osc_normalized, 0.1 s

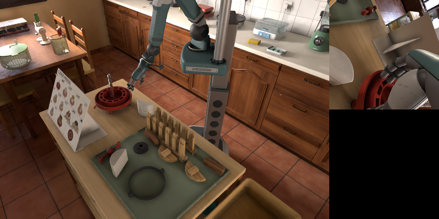R 398 267 983, 27 -15 -95, 49 87 0, 62, tips 15 8 124, 21 85 125, 4 85 125. Base. Camera 24 1352 1715, 15 -76 -63, -98 -17 -2

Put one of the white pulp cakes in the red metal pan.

[-0.016, 0.016, -0.013, 0.000, 0.000, 0.014, -0.27, 0.000, 0.000, 0.000, 0.000, 0.000, 0.000, 0.000, 0.000, 0.000, 0.000, 0.000, 0.000]
